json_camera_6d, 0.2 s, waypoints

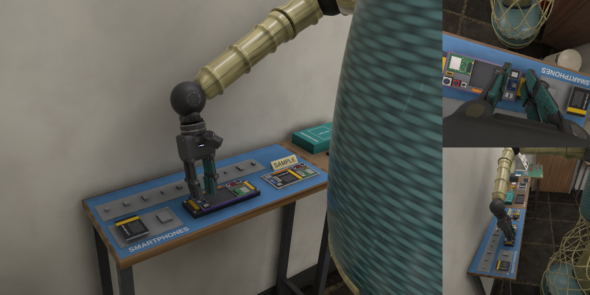R -44 107 1036, 16 97 18, -84 23 -49, 31. Camera 636, 2 -89 -46
{"arm": {"position": [-0.044, 0.107, 1.036], "rotation": [0.515, 0.079, -0.854, -0.843, 0.227, -0.488], "gripper": 0.031}}

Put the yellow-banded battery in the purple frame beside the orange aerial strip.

{"arm": {"position": [-0.055, 0.105, 1.028], "rotation": [0.439, 0.073, -0.896, -0.888, 0.190, -0.419], "gripper": 0.063}}
